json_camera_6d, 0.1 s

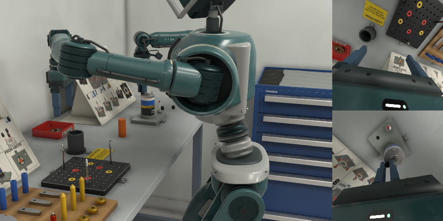R -98 -87 1852, -1 96 28, 77 18 -61, 12. L -320 -11 1396, -1 96 28, -10 28 -96, 110. Base. Camera 570, 1 -96 -28
{"right": {"position": [-0.098, -0.087, 1.852], "rotation": [0.640, -0.214, 0.738, 0.769, 0.184, -0.613], "gripper": 0.012}, "left": {"position": [-0.320, -0.011, 1.396], "rotation": [0.995, 0.034, -0.096, -0.102, 0.279, -0.955], "gripper": 0.110}, "base": [0.000, 0.000, 0.000]}

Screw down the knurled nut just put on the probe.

{"right": {"position": [-0.098, -0.088, 1.852], "rotation": [0.780, -0.173, 0.602, 0.626, 0.223, -0.748], "gripper": 0.022}, "left": {"position": [-0.320, -0.012, 1.396], "rotation": [0.995, 0.034, -0.096, -0.102, 0.279, -0.955], "gripper": 0.110}, "base": [0.000, 0.000, 0.000]}
